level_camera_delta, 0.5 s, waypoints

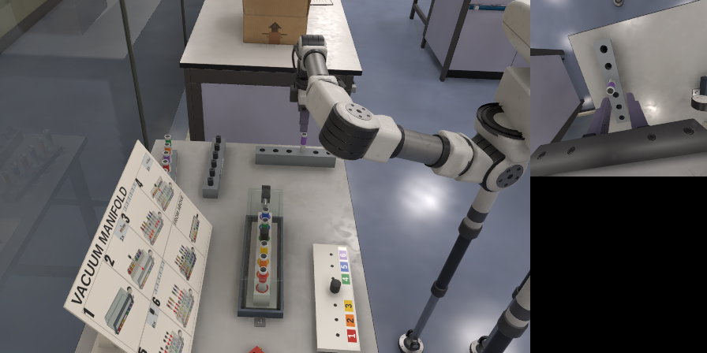R 131 679 1054, 0 100 0, -2 0 -100, 28. Base. Camera 827, 2 64 77, 100 -3 0

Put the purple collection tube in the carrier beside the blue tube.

R507517514500500500500 B499500500
